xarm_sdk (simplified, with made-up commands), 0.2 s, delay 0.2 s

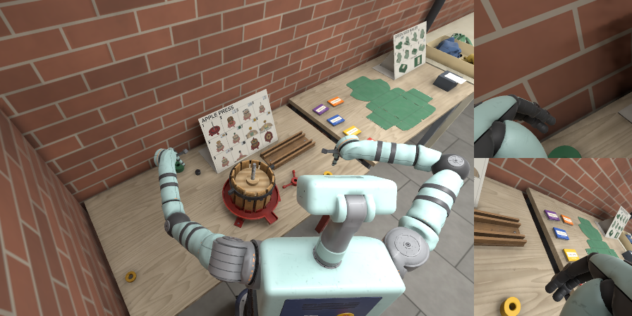R 531 -215 242, 0 0 -100, 92 -39 0, 40, tips 13 13 104, 17 66 106, 4 65 105. L 653 476 104, 24 -37 -90, -83 -56 1, 73, tips 13 4 105, 18 -82 105, 3 -82 105. Base. Camera -179 249 1092, 64 -4 -76, -3 -100 3
right.set_servo_cartesian([530.8, -215.0, 242.4, 179.8, -0.1, 67.1])
right.set_gripper_position(419)
right.move_thumb(12.8, 13.1, 104.4)
right.move_index(17.4, 65.6, 105.7)
right.move_middle(3.8, 65.2, 105.3)
left.set_servo_cartesian([652.7, 475.9, 104.0, 179.5, -26.1, -55.7])
left.set_gripper_position(772)
left.move_thumb(12.8, 3.5, 104.7)
left.move_index(17.8, -82.2, 105.3)
left.move_middle(3.0, -82.4, 105.3)
base.move(0.0, 0.0, 0.0)

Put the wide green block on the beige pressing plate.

right.set_servo_cartesian([530.6, -215.4, 242.4, 179.8, -0.1, 67.1])
right.move_thumb(12.9, 13.2, 104.5)
right.move_index(17.4, 65.7, 105.6)
left.set_servo_cartesian([669.7, 496.3, 67.4, 180.2, -25.7, -55.8])
left.set_gripper_position(773)
left.move_thumb(12.9, 3.6, 104.7)
left.move_index(17.7, -81.7, 105.3)
left.move_middle(3.1, -82.5, 105.3)
base.move(0.1, -0.1, 0.0)
